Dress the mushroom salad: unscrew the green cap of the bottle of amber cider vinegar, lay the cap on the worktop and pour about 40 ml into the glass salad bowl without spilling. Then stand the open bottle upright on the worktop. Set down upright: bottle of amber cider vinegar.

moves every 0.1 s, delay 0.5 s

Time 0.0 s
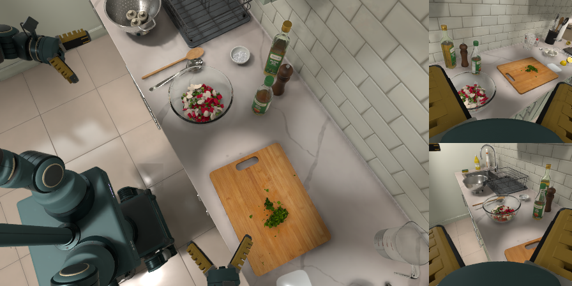C572 R502673249490511599599491511087e432629189 L412664363598513487486503401087e343625295

hold
R501502503
R503504506501501500500
R506508514501502500500
R509513522502503501500
R512519531503504501500
R515523539503506501500
R518526545504507501500
R518527545504508501500
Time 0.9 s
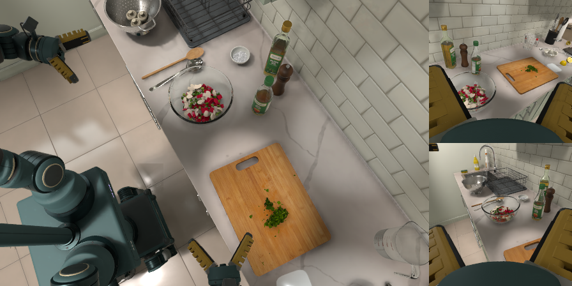C572 R503674251491510599599490510087e433630189 L412664363598513487486503401087e343625295

R518528546503509502500
R518527545502509502500
R518527545502509502500
R518526545501509502500
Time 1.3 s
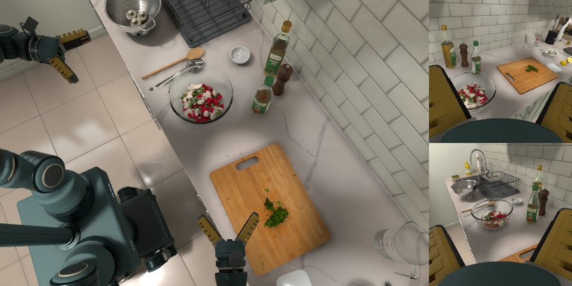C572 R508683266497505600600491503087e442632193 L412664363598513487486503401087e343625295

R517526544500509502500
R516526545500510502500
R515526546500510502500
R515527546499509502500
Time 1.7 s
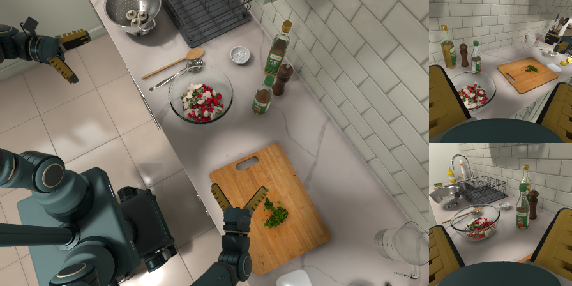C572 R516694286509501600599494491087e457638200 L412664363598513487486503401087e343625295

R515527546498508501500
R514527546498507501500
R512528547498507502500
R512528546498506502500
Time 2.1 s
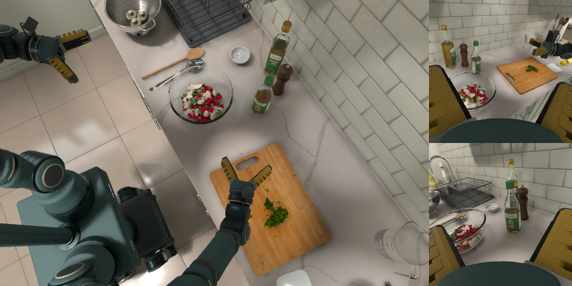C572 R524706305522501598598498478087e470646211 L412664363598513487486503401087e343625295

R511528548498505501500
R511527546499504500500
R510525542499503500500
R508522535
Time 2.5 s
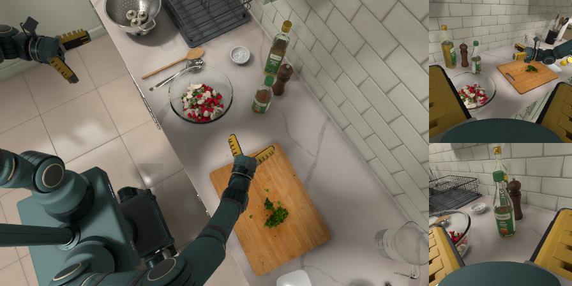C572 R530718325532504595595499468087e479656226 L412664363598513487486503401087e343625295

R506515525
R504509516500501500500
R503504508
hold
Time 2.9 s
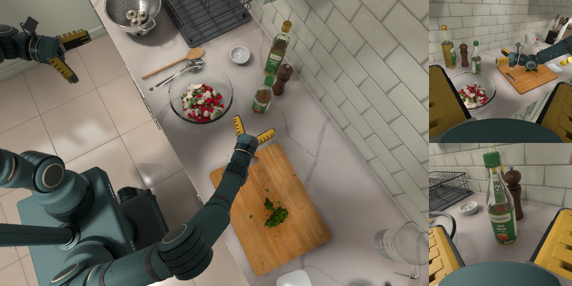C572 R534730345538506592593500462087e483669243 L412664363598513487486503401087e343625295

hold
hold
R500500500
hold
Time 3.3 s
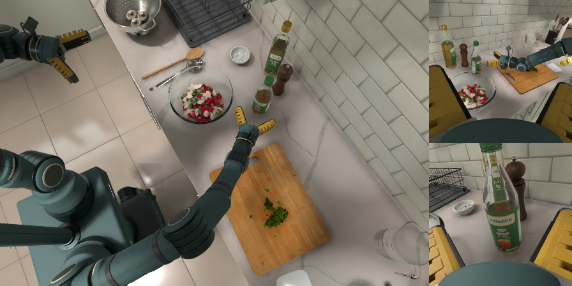C572 R537736355539507592592500461087e484679253 L412664363598513487486503401087e343625295

R501502502
R501505504
R502509506
R504512509
R506515513
R506516516
R507516518
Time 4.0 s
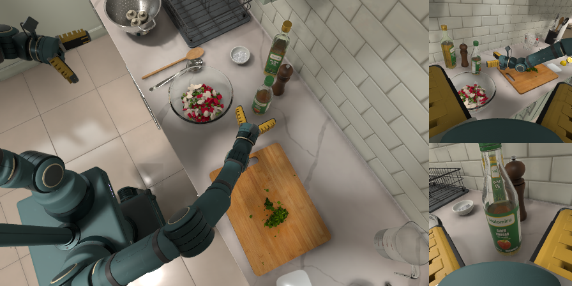C572 R537736356539507592592500461087e484680254 L412664363598513487486503401087e343625295

R508513519
R508511521
R509509523
R509508524
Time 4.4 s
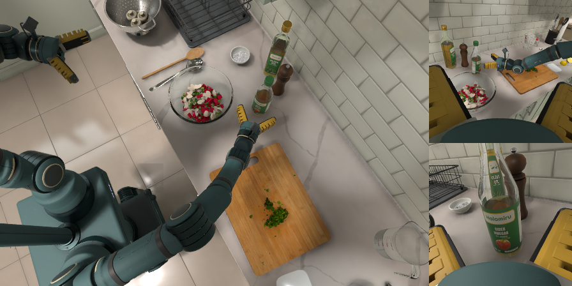C572 R539741360539507592592500461087e485686258 L412664363598513487486503401087e343625295

R509505522
R508503520
R507502516
R505501511
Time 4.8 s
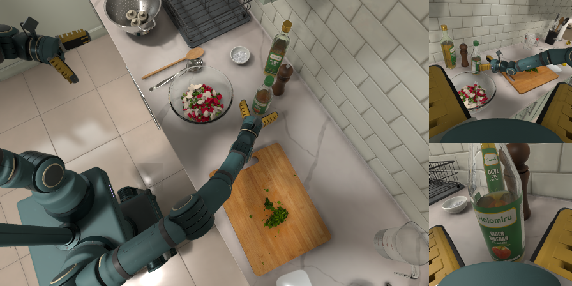C572 R542747368539507592592500461087e484698264 L412664363598513487486503401087e343625295

R503500507
hold
hold
hold
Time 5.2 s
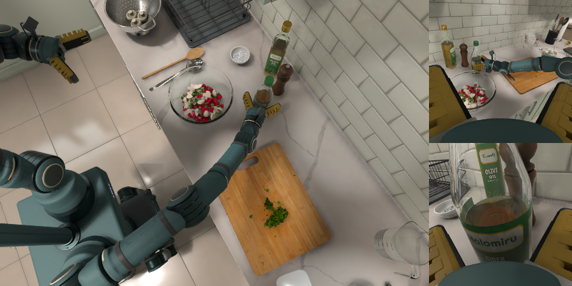C572 R546750378539507592592500461087e480711272 L412664363598513487486503401087e343625295

R501500500500500500460
R500500500500500500460
R500500500500500500460
hold
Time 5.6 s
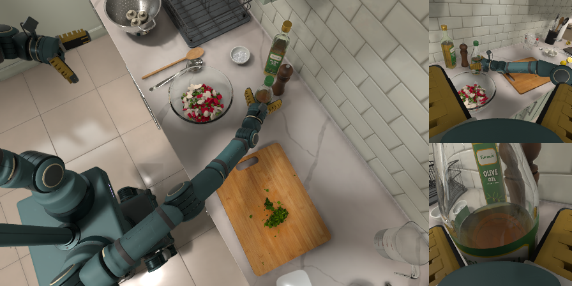C572 R547750381539507592592500461087e477717276 L412664363598513487486503401087e343625295

R500500500500500500460
R500500500500500500490
R500500500500500500490
R500500500500500500490
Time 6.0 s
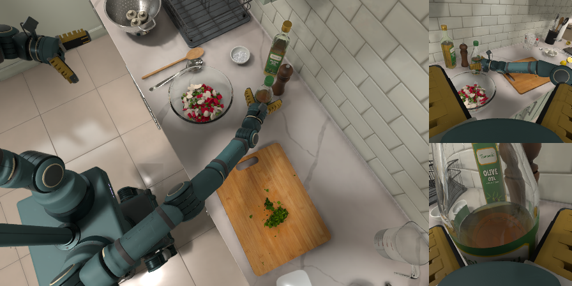C572 R547750381539507592592500461085e477718276 L412664363598513487486503401087e343625295

hold
hold
hold
hold
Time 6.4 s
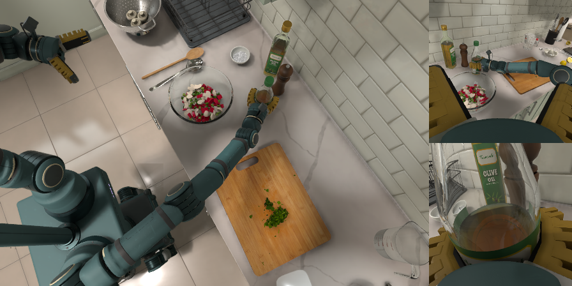C572 R548750381539507592592500461061e477718276 L412664363598513487486503401087e343625295

R500499500 L502500500503500500500
R500497500 L504501501506501500500
R499495499 L507501501512502501500
R499491498 L510502502518503502500
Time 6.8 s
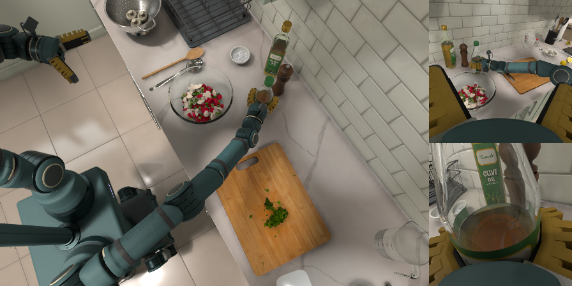C572 R548750381539507592592500461061e477718276 L412664363598513487486503401087e343625295

R499486497 L515503502526505502500
R498484496 L520504503533508502497
R496484495500499501500 L523505504538509503500
R495485493 L526506504541511503494
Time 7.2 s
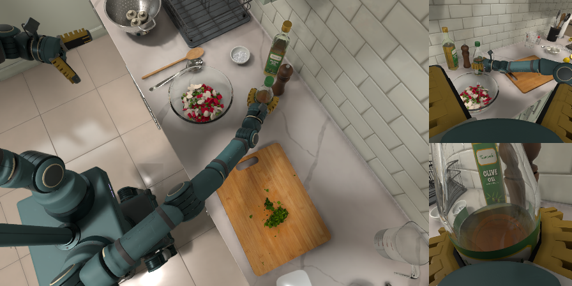C572 R548750381539507592592500461061e477717276 L413665364598514487485509402087e343625295

R494486491500498500500 L528507503544514503500
R494487490500498499500 L530507503547516503500
R493490489499498498500 L530508502546517503500
R492491488499498498500 L531509501546519503497
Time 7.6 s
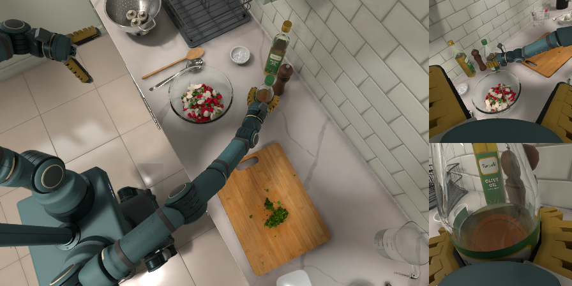C572 R547745380539507592592500461061e479711274 L421666365596523485476548416087e343625298

R492493488499498497500e501480492 L531509501545521503500
R491495488499498495500 L532510501545523504497
R490497488499498494500 L533510501544525504500
R491498487498498494500 L533510500542526503500
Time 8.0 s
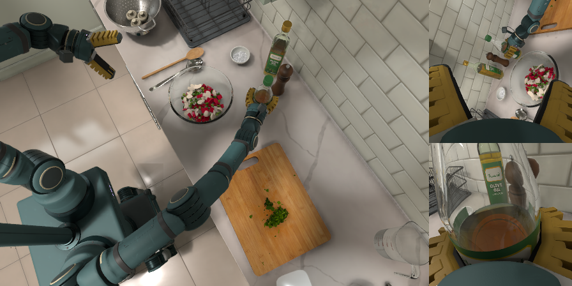C572 R544740376537506593593499463061e482702269 L434669366592537485460587471081e344625305

R492499487498498494500 L534511498542528503500
R491500488499498494500 L534512498541530504496
R490501489499498494500 L535513498540532504500
R490501489498498494500 L536514497539533504497
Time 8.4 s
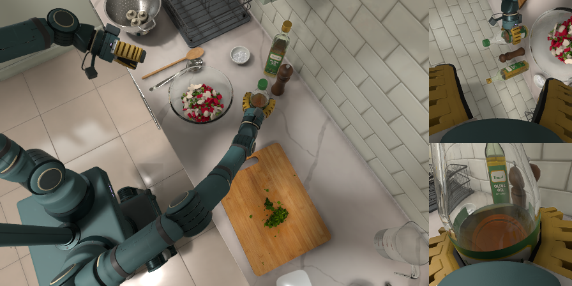C572 R541738371535505594594493466061e483693265 L448674367585552486459580544077e348625314

R492501490498498494500 L535514496536533504500
R492502491498497494500 L534513496534534504500
R492502493498497494500 L535514495533536505500
R493502494498498494500 L537516494533538505496e535516525
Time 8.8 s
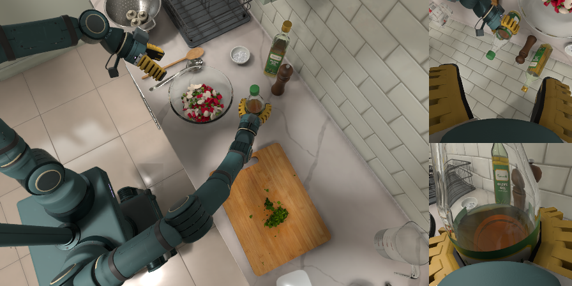C572 R537738365533504594593484468061e483688261 L463679366575564487488533594073e356627325

R494503495498498494500 L537516494531539504500
R494502497499498494500 L536516495529539504497
R495501500498498494500 L536516493527539505500
R496501501498499494500 L535516492525539505497
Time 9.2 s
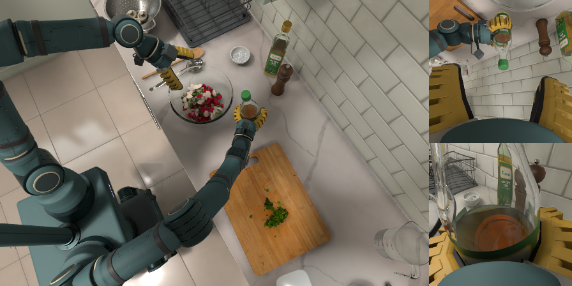C572 R533740361530504595593475472061e483685259 L478685365565575488538482591071e369631336

R497500501498499495500 L532515493521535505500
R498501502498499497500 L525512495516528504500
R499499501499499498500 L516507496510519502500
R499498501500499498500 L509504497507512501500
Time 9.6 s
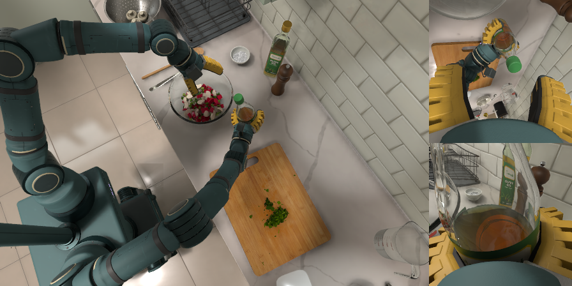C572 R531741359528503596591466475061e483683259 L495692362552585490580455539067e385638346

L504502499
R500499500499500500500 L501500500501501500500
hold
hold
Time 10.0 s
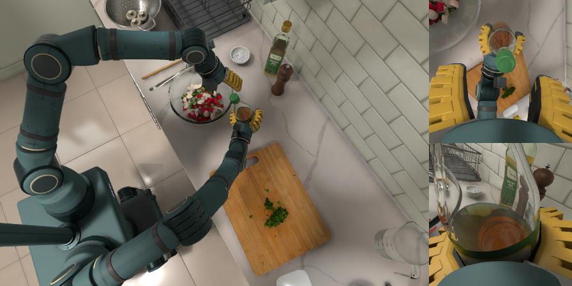C572 R530742360526504596589460478061e483683260 L507698360542590492589457484065e402647350

hold
hold
L501503499500500500497
L502507499500500500490
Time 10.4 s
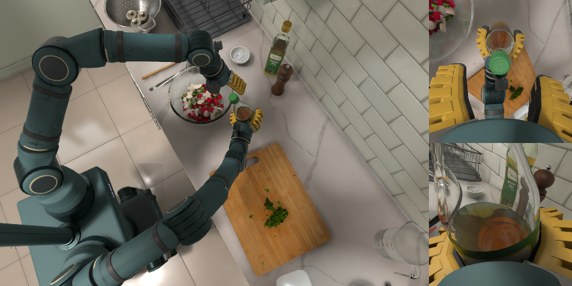C572 R530742360526504597588458478061e483684260 L509699359541591493588459476065e406649350

L504513499
L506517499500500500488
L507518498
L507515498500500499497
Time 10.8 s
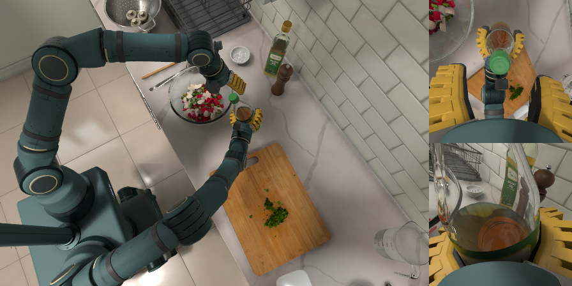C572 R530742360526504597588459478061e483684260 L509699359541591493588459476065e406649350

L505511499
L502507499500500500500
L500503500
hold
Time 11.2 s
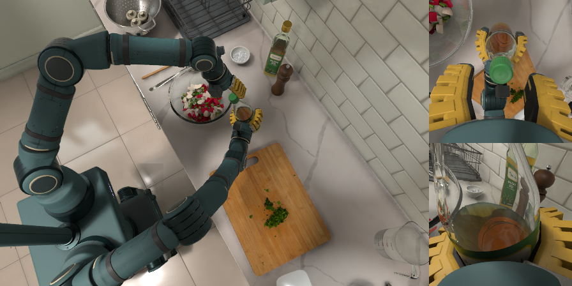C572 R530742360526504597588459478061e483684260 L511705359541591493588459476054e408651351

L500500500500500500460
L500500500500500500460
L500500499500500500460
hold
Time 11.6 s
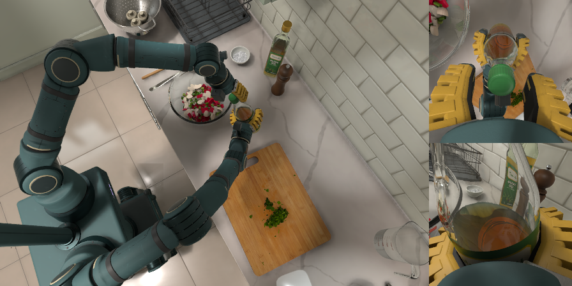C572 R530742360526504597588459478061e483684260 L513709358541591493588459476053e410653351

L499500500
hold
hold
hold
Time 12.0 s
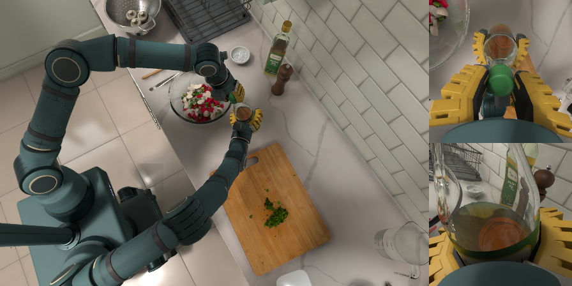C572 R530742360526504597588458478061e483684260 L513709358541591493588459476027e410654351

hold
hold
L500500500496491501500
L500500500492481501500
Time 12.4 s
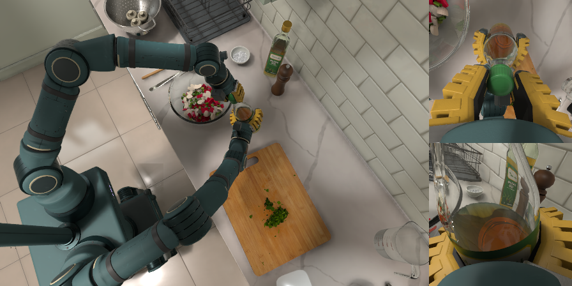C572 R530742360526504597588458478061e483684260 L513709358541591492588459476026e410653351

L500500499487470502500
L500500499483461503500
L500500500481456503500
L500500500479454503500
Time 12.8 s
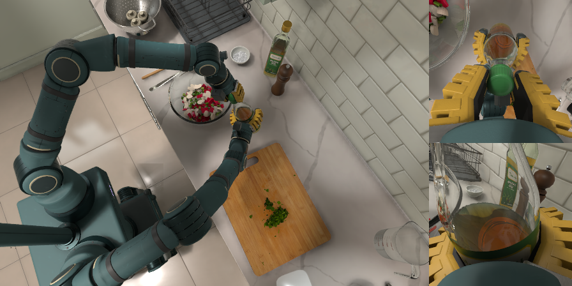C572 R530742360526504597588458478061e483684260 L513709358541591492588459477026e410653351

L499500500479454504500
L500500499479453504500
L500499499480453504500
L500500500480454503500
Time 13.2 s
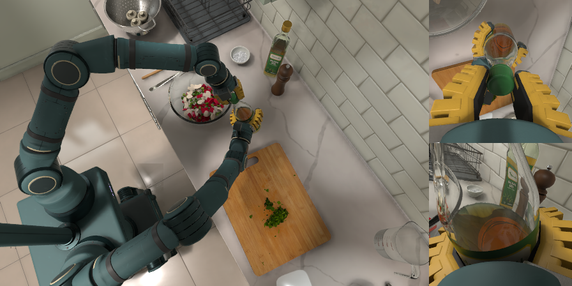C572 R530742360525504597588458478061e483684260 L513709358541591492588463529026e411652349

L500500500479454503500
L499500500479454504500
L500500500480453504500
L500500499480453504500
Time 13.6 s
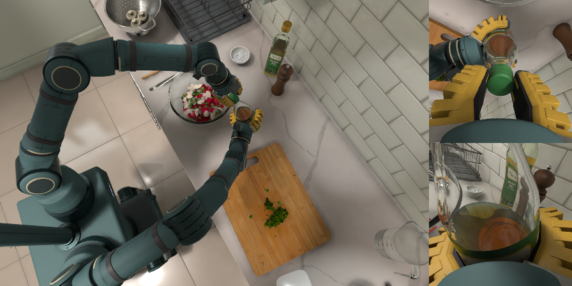C572 R530742360526504597588459478061e483684260 L513709358541591492540490591026e412649344

L500500500479454504500
L499500500479453503500
L499500500479453504500
L500500499480454504500
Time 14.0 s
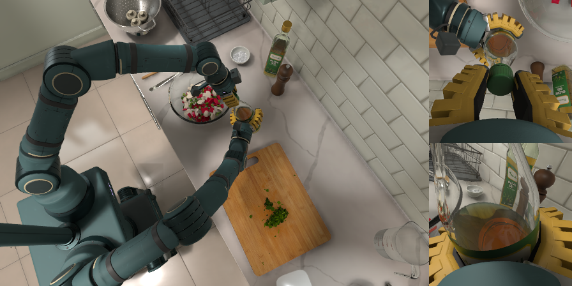C572 R530742360526504597588459478061e483684260 L513709358541591492481517597026e413647341

L500500500480454504500
L499500500480453504500
L499500500480454503500
L499500499479453503500
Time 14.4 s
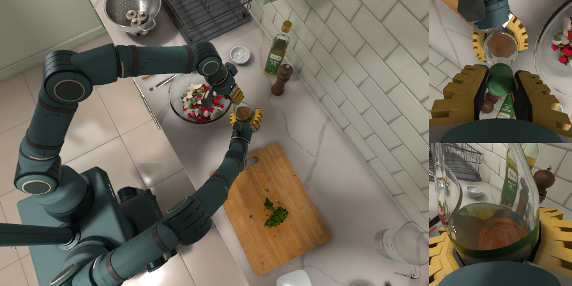C572 R530742360526504597588458478061e483684260 L513709358541591492424539552026e415646337

L500500499479453504500
L500500500479454504500
L499500500479454504500
L499500500480454503500
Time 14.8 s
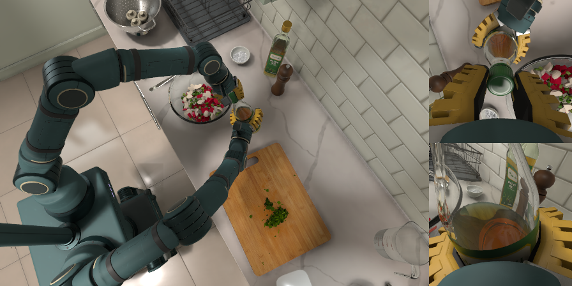C572 R530742360526503597588458478061e483684260 L513709358541591493410539480026e416645332

L499500499480454503500
L500500499480455503500
L500500500483462503500
L499499500487471503500
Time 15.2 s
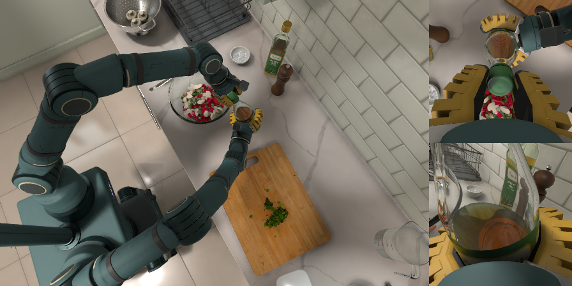C572 R530742360526504597588458478061e483684260 L513709359541591492446517418026e419644327

L498498499493485501500
L498496499
L495491501
L493487501500500500500
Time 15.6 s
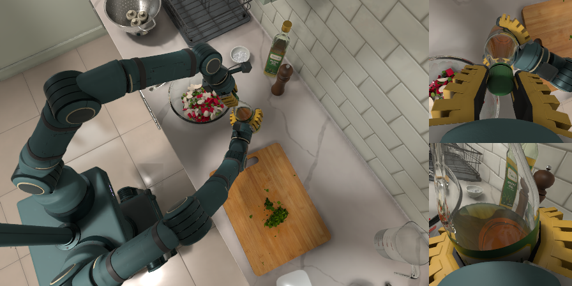C572 R530742360526503597588458478061e483684260 L513708358541591493510488401026e421644322

L493486501
L495489500
L498494500
L499498500
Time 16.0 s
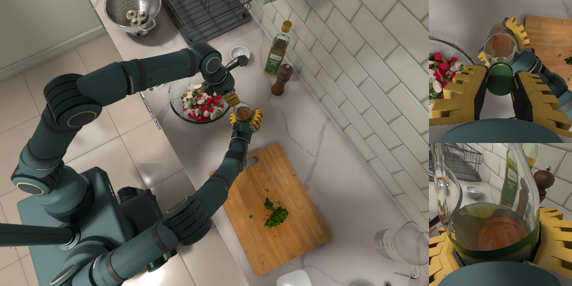C572 R530742360526504597588458478061e483684260 L513707358541591493528480406026e422643320

hold
hold
L496502498500501502500
R501499500 L490505496501501504500
